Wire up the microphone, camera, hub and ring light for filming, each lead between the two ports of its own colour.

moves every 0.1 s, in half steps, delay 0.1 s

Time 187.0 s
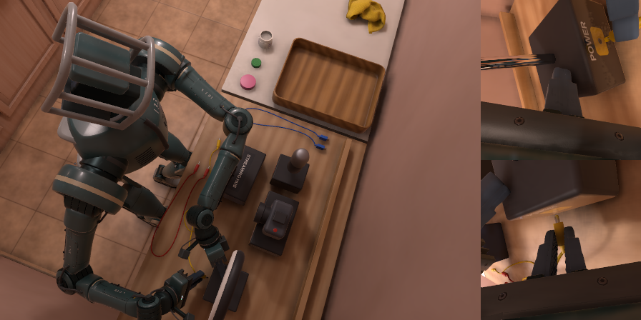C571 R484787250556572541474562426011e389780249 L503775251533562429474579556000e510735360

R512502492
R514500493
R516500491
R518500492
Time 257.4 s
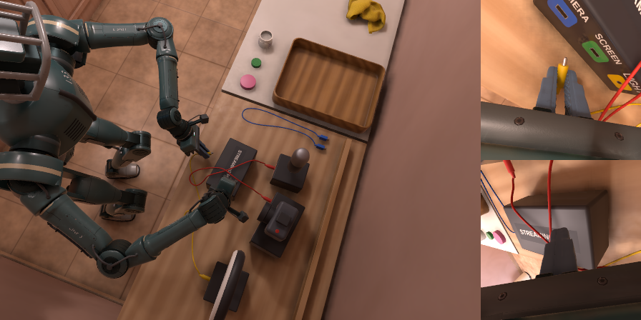C571 R507771321524582552466557426000e428747262 L485789353553579471499466406011e444737443

L491500477499532487500e497496512
L491502475499530487500
L492500473498526489500
L492502473500522492500
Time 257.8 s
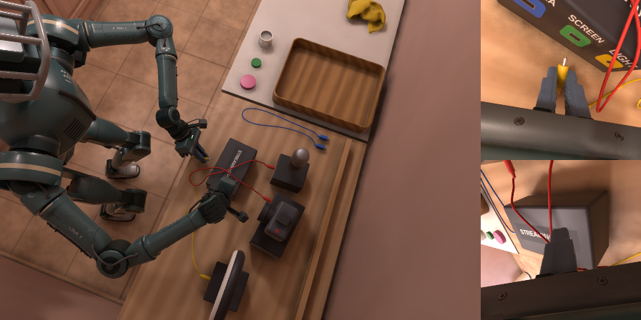C571 R507771321524582552466557426000e428747262 L483789348552574459475467409011e444737444

L490502471500520492500
L490502471500520492500
L492502472500520492500
L492500472500520492500
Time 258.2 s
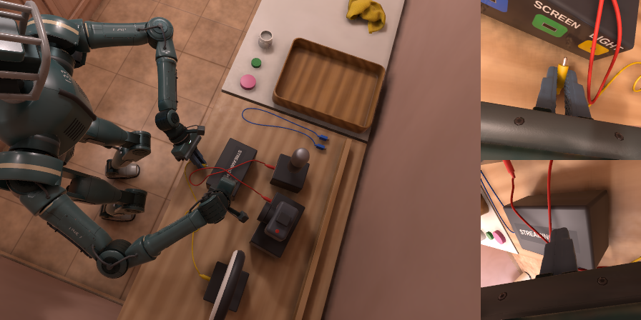C571 R507771321524582552466557426000e428747262 L482789342550572452461469413011e444737442

L490502471500520492500
L490502473500520492500e503496488
L491502475499518494500e504490493
L496500483499512496500
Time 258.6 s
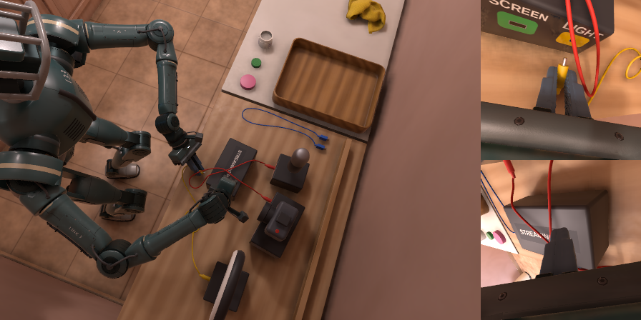C571 R507771321524582552466557426000e428747262 L480789336547569445447472420011e445737440

hold
hold
L500498500
hold
R502508500500502500500 L500500500502500502500
